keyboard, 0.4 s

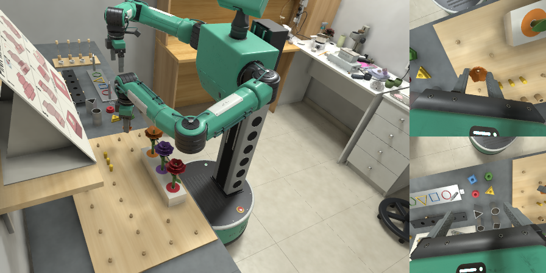R -303 655 1289, 0 100 0, 49 0 -87, 110. L -209 811 1037, 0 100 0, 4 0 -100, 38. Base. Camera 922, 9 62 78, 99 -15 0

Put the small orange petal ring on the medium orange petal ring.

L> d42 r90 s38 q15 x1
